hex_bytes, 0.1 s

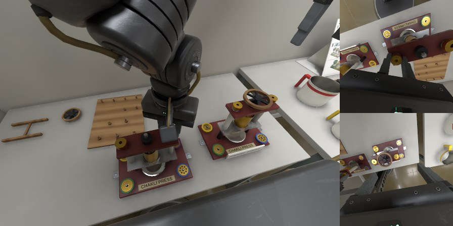R 339 127 327, 0 100 0, 97 0 24, 110. L 1 314 189, 0 100 0, -96 0 26, 28. Base. Camera 537, 0 78 63, 100 0 0

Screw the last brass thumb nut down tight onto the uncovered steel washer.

8008008008008008000008008008008008007C8D42800800800
